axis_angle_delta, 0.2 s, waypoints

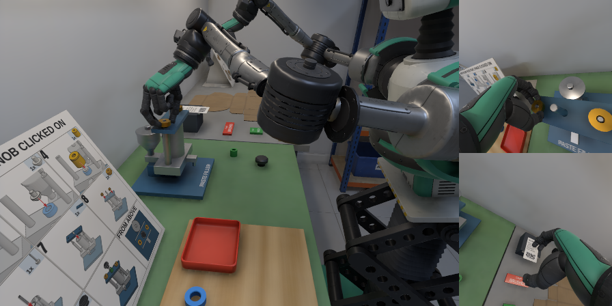R 586 -227 273, 0 -1 -100, 100 -6 0, 60, tips 15 9 124, 24 84 126, 6 84 125, -10 40 67, -21 39 60. L 637 119 193, 0 -1 -100, -71 -70 1, 21, tips 14 -29 123, 23 -65 125, 5 -66 124, -10 -40 62, -21 -40 56. Base. Camera 358 685 422, 19 -87 -46, -98 -22 2

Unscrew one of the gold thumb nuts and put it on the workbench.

right position: 0.0 0.1 0.0; gripper: 6.0; thumb: 0.0 0.0 0.0; index: 0.0 0.0 0.0; middle: 0.0 0.0 0.0; ring: 0.0 -0.1 0.0; little: 0.1 0.0 0.0
left position: -0.2 -0.1 0.0; rotation: 0.02 0.00 1.00 27.3; gripper: 0.6; thumb: 0.5 -3.6 -1.7; index: -0.2 2.0 -0.7; middle: 0.0 1.8 -0.8; ring: 0.0 0.0 -0.3; little: 0.0 0.0 -0.1
base: 0.0 0.0 0.0
